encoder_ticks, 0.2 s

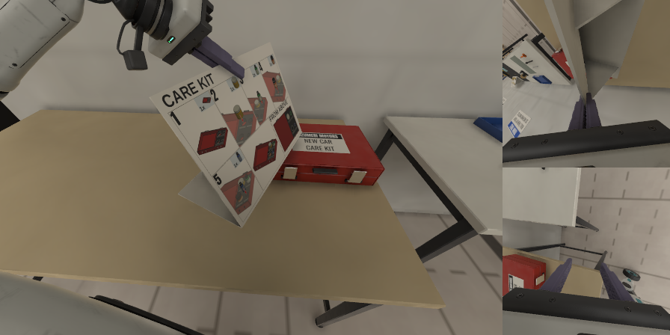R joints 95 93 -74 110 95 -92 -84, 402 -465 215, 30 6 -95, -93 -20 -30, 70. L joints 93 58 -62 105 91 -68 49, 570 181 363, 62 -49 -61, 19 85 -49, 3. Torso joints 381. Base. Head 16 45. Camera 148 23 503, 68 20 -70, 28 -96 0
3126,3108,1201,3305,3130,1005,1094,70,3104,2709,1344,3243,3079,1279,2609,3,381,0,0,2048,2234,2555

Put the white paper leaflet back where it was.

3127,3109,1202,3305,3130,1005,1094,70,3089,2650,1363,3215,3144,1278,2515,0,381,0,0,2048,2234,2555
